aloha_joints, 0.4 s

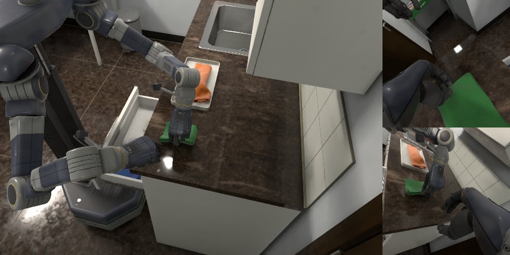R joints 68 56 -46 99 91 -93 -38, 459 -272 1077, 15 21 -97, 55 80 26, 30, tips 15 25 124, 24 69 125, 6 69 125, -10 40 66, -21 39 59. L joints 1 60 -52 67 67 -81 -39, 499 -96 956, 0 5 -100, -1 100 5, 0, tips 16 -42 123, 23 -57 125, 6 -56 124, -10 -43 56, -22 -42 51. Torso joints 604. Base. Camera 658 -655 1761, -11 61 -79, 97 23 3
[0.013, 1.052, -0.901, 1.177, 1.169, -1.416, -0.676, 0.00, 0.016, -0.042, 0.123, 0.023, -0.057, 0.125, 0.006, -0.056, 0.124, -0.010, -0.043, 0.056, -0.022, -0.042, 0.051, 1.182, 0.972, -0.803, 1.724, 1.587, -1.615, -0.655, 0.31, 0.015, 0.025, 0.124, 0.024, 0.069, 0.125, 0.006, 0.069, 0.125, -0.010, 0.040, 0.066, -0.021, 0.039, 0.059, 0.604, 0.000, 0.000, 0.000]

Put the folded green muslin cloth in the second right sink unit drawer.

[0.043, 1.112, -0.887, 1.227, 1.221, -1.483, -0.630, 0.00, 0.017, -0.056, 0.117, 0.022, -0.048, 0.122, 0.006, -0.049, 0.121, -0.010, -0.043, 0.056, -0.021, -0.041, 0.051, 1.182, 0.972, -0.803, 1.724, 1.587, -1.615, -0.655, 0.31, 0.015, 0.024, 0.124, 0.024, 0.069, 0.125, 0.006, 0.069, 0.125, -0.010, 0.040, 0.066, -0.021, 0.039, 0.059, 0.604, 0.000, 0.000, 0.000]
